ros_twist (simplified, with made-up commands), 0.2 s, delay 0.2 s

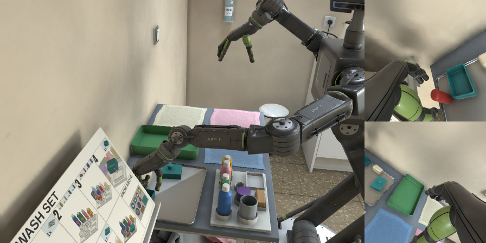R 426 27 437, 0 0 -100, 100 0 0, 96, tips 15 -12 123, 21 106 124, 4 106 125, -13 107 122, -28 104 102. L 680 426 112, 3 11 -99, -98 -17 -5, 58, tips 15 -10 125, 23 -83 125, 7 -84 126, -10 -40 66, -21 -39 60. Base. Camera 422 1255 818, 15 -87 -47, -99 -17 1

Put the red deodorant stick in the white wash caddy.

right_twist: {linear: {x: -0.002, y: 0.000, z: 0.001}, angular: {x: 0.00, y: 0.00, z: 0.00}}
right_gripper: {position: 0.096}
right_thumb: {thumb_x: 0.000, thumb_y: 0.000, thumb_z: 0.000}
right_index: {index_x: 0.000, index_y: 0.000, index_z: 0.000}
right_middle: {middle_x: 0.000, middle_y: 0.000, middle_z: 0.000}
right_ring: {ring_x: 0.000, ring_y: 0.000, ring_z: 0.000}
right_little: {little_x: 0.000, little_y: 0.000, little_z: 0.000}
left_twist: {linear: {x: 0.009, y: 0.007, z: -0.028}, angular: {x: 0.00, y: 0.00, z: 0.00}}
left_gripper: {position: 0.050}
left_thumb: {thumb_x: 0.000, thumb_y: -0.020, thumb_z: 0.000}
left_index: {index_x: 0.000, index_y: 0.025, index_z: 0.000}
left_middle: {middle_x: 0.000, middle_y: 0.029, middle_z: 0.000}
left_ring: {ring_x: 0.000, ring_y: 0.000, ring_z: 0.000}
left_little: {little_x: 0.000, little_y: 0.000, little_z: 0.000}
cmd_vel: {linear: {x: 0.000, y: 0.000}, angular: {z: 0.00}}
